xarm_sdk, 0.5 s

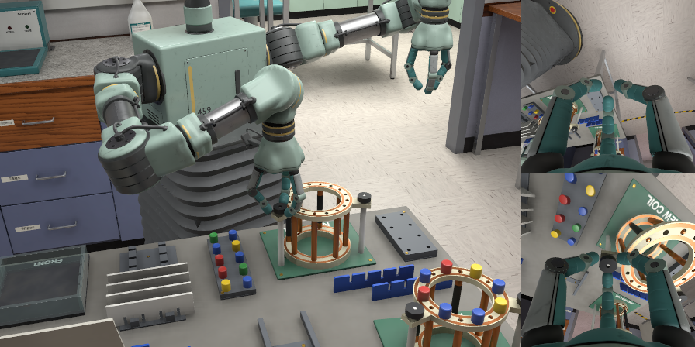R 448 -59 149, 0 0 -100, 33 94 0, 31, tips 0 -24 146, 19 12 146, -21 11 146. L 361 417 269, 0 0 -100, 14 99 0, 22, tips 0 19 147, 16 -10 146, -16 -9 147. Base. Camera 1258 -588 730, -76 46 -47, 53 85 -3
right.set_servo_cartesian([448.4, -59.1, 149.0, -180.0, 0.1, 160.7])
right.set_gripper_position(184)
right.move_thumb(0.0, -23.8, 145.8)
right.move_index(19.2, 11.7, 146.0)
right.move_middle(-21.1, 11.0, 145.7)
left.set_servo_cartesian([360.7, 417.4, 269.3, -179.9, 0.1, 172.1])
left.set_gripper_position(130)
left.move_thumb(0.0, 18.9, 146.8)
left.move_index(16.5, -9.5, 146.5)
left.move_middle(-16.3, -9.4, 146.7)
base.move(0.0, 0.0, 0.0)

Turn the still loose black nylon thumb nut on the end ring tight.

right.set_servo_cartesian([448.9, -58.5, 149.4, -179.9, -0.1, 229.9])
right.set_gripper_position(215)
right.move_thumb(0.0, -26.2, 146.8)
right.move_index(22.9, 13.2, 147.1)
right.move_middle(-22.2, 13.1, 146.7)
left.set_servo_cartesian([360.9, 417.5, 269.2, -179.9, 0.1, 172.1])
left.set_gripper_position(131)
left.move_index(16.5, -9.6, 146.4)
left.move_middle(-15.8, -9.1, 146.9)
base.move(-0.1, 0.0, 0.0)
